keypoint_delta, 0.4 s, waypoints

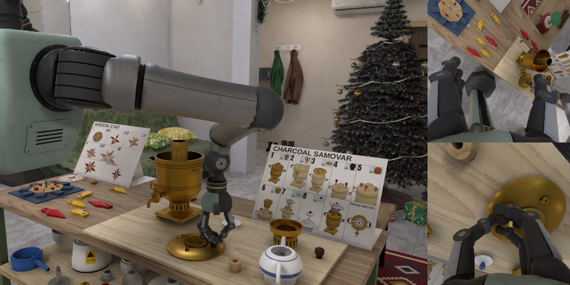R 14 482 1027, 1 100 -2, -100 0 -7, 20, tips 0 -13 143, 23 0 141, 0 25 148, -23 -1 141. L -560 6 1259, 29 90 32, 95 -30 -1, 126, tips 0 76 145, 23 -74 147, 0 -74 147, -23 -74 147. Base. Camera 536, 0 19 98, 100 -1 0

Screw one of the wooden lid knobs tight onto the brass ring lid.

R497503494478500480522500521t500522488i500500500m500473491r500500500 L500500500 B500500500
